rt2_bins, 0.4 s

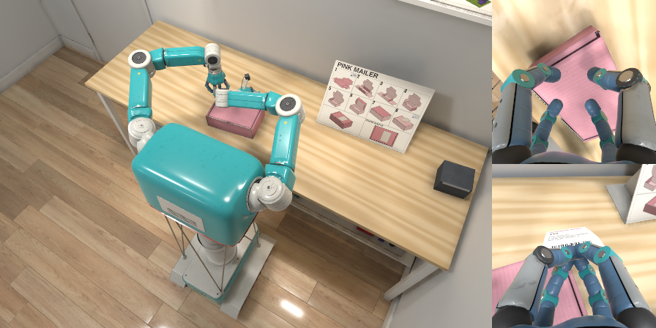R 514 35 190, 78 -28 -56, -58 -65 -49, 0, tips 0 -5 122, 7 0 123, 0 6 123, -7 0 123. L 491 231 150, 0 1 -100, 94 34 0, 44, tips 0 29 123, 28 0 123, 0 -29 123, -28 0 123. Base. Camera -415 -491 1322, 44 30 -84, 49 -87 -5

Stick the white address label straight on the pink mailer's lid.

0 127 128 129 128 128 128 255 128 128 128 128 128 128 128 128 128 128 128 128 128 128 128 128 128 128 166 128 128 128 128 128 128 128 128 128 128 128 128 98 122 157
